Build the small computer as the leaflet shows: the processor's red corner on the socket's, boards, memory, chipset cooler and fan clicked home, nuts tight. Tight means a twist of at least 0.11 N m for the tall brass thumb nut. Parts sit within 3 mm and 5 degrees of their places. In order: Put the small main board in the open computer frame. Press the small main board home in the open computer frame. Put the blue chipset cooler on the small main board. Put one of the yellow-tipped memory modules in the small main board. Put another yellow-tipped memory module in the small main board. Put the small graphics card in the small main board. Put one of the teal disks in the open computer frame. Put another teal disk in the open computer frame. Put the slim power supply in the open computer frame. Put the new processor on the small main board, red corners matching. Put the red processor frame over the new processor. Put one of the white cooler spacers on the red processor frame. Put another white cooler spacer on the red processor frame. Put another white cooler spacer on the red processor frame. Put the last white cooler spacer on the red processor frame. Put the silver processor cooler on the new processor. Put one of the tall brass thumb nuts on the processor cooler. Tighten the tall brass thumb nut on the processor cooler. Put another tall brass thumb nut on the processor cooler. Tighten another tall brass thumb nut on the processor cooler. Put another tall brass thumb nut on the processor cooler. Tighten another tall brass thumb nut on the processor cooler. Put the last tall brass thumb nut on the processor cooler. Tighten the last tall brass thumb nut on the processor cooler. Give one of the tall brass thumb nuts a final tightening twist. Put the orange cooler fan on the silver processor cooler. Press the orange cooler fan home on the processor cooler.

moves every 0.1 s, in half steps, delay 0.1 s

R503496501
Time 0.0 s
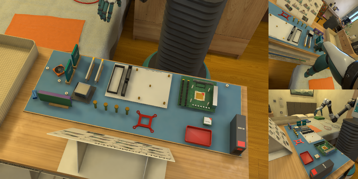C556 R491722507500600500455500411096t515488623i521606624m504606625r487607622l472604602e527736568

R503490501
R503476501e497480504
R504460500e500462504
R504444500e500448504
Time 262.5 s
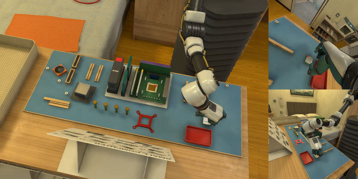C556 R597763392503600504598498479031t516516609i515580611m506544574r490540566l479539559e578714471

Rt500478515i499520514
Rt498478509i501519506
Rt498484501
Rt499493499i501505499
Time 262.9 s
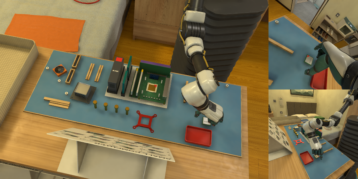C556 R597763392503600504598498479068t516491624i515604624m506544574r490540566l479539559e578714471

Rt499497499
hold
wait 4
R502494499498516501500t500517501i500488501
R502494495498532501500
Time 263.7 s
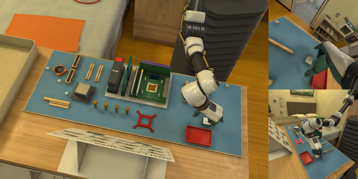C556 R597763392503600503598498478070t515489623i515604624m506544574r490540566l479539559e578715472

R500494496498538501500t500515501i500487501
R500492496498538501500t500514500i500489500
R500492494498540501500t500508500i500488500
R501494493500540500500t500506500i500490500
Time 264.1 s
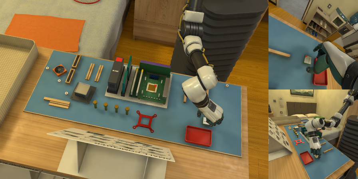C556 R597762390503600502588498453040t515510624i515586626m506544574r490540566l479539559e578720478

R501494493500540500500t500504500i500496500
R501494493498538501500i500497500
R501494493499538503500t500499500i500499500
R501492493499538503500t501509499i501487498m500500499r500500499l500500499
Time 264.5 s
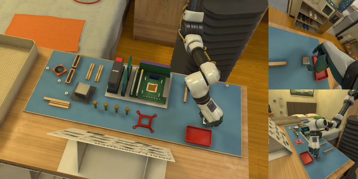C556 R597761388504600500572498430031t515515624i515579626m506544574r490540566l479539559e580723482

R502494495499538503500t500501500i500498500m500500501r500499500l501500500
R500494494498538501500t501513498i501489498m500500499r500500499l500500499
R501494493498538501500t500497501i499506501m500500501r500500501l500500501
R501494493499540503500
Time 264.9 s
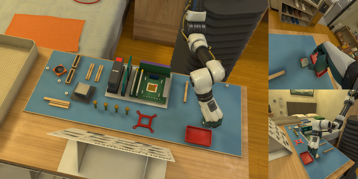C556 R596761386503600499550498414019t516522623i516570625m506544574r490540565l479539559e585725485

R502492495499540503500
R501492493501538502500
R501492493501538502500
R501494493499538503500
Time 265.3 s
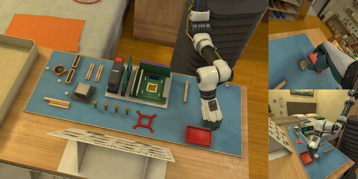C556 R596760385502600499525498403029t515516625i515577626m506544575r490540566l478539560e591725486

R501494493499540503500
R501494493499538503500
R501492493499538503500
R500494496501534502500
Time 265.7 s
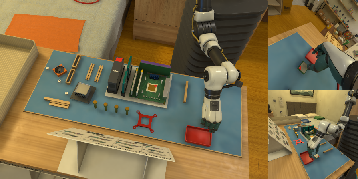C556 R596759383500600498493498400029t515516625i515577626m506544575r490540566l478539560e598724486

R501494497500524500500
R501496497500514500500
hold
R503496501500502500500
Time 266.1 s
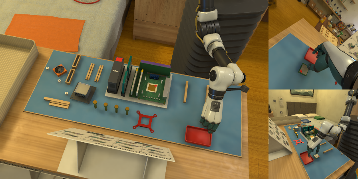C556 R596759382500600498481498402029t515516625i515577626m506544575r490540566l478539560e600723485

hold
hold
B499500500
B491502500
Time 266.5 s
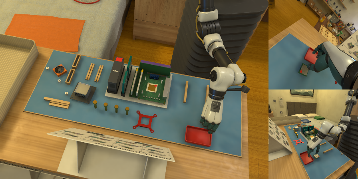C556 R596759382500600498481498402029t515516625i515577626m506544575r490540566l478539560e600723485

B479506499
R502494510 B472508499
B476507499
B488503500
